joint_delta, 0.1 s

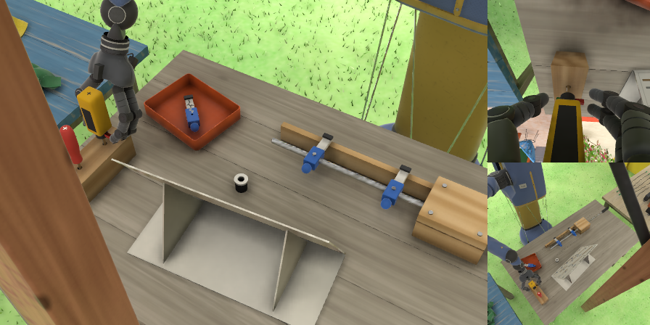R joints 109 48 -121 90 -49 -4 34, 975 -397 119, 47 7 -88, -14 99 0, 70, tips 0 -47 175, 15 45 176, -15 46 177. Torso joints 680. Camera 1431 461 1043, -47 -44 -76, -65 76 -4

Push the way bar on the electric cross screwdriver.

R489525502529539461491501t500500500i500500501m500500500
